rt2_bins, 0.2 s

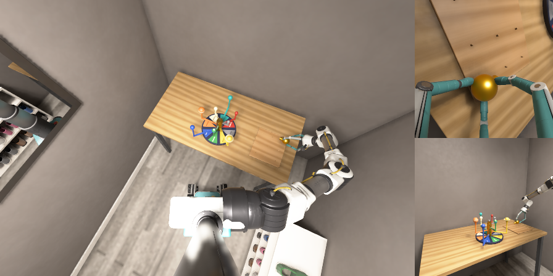R 483 -588 806, 32 44 -84, 89 16 42, 45, tips 0 -28 198, 25 15 199, -25 15 199. Base. Camera 31 -13 2026, 36 1 -93, 1 -100 -1

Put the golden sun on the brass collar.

0 126 124 140 104 144 127 211 128 128 128 128 128 128 128 128 128 128 128 128
